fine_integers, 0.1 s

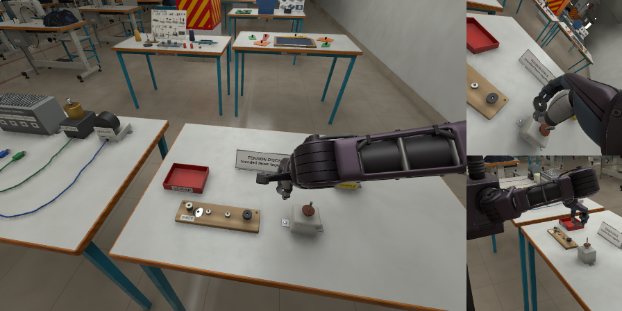R 460 -87 154, 0 0 -100, 100 0 0, 26, tips 12 20 104, 20 60 105, 5 59 105, -8 35 50, -18 34 45. Base. Camera 135 5 545, 74 7 -67, 9 -100 0
46031,-8706,15375,-22179,-22234,63,2640,1218,2047,10404,2014,5989,10518,498,5905,10521,-798,3491,4989,-1782,3367,4543,0,0,0

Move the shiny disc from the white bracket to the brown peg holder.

46162,-3558,13333,-22172,-22229,14,1184,1306,2712,10260,1961,5589,10436,499,5634,10444,-801,3497,4965,-1760,3370,4543,-7,-8,-1
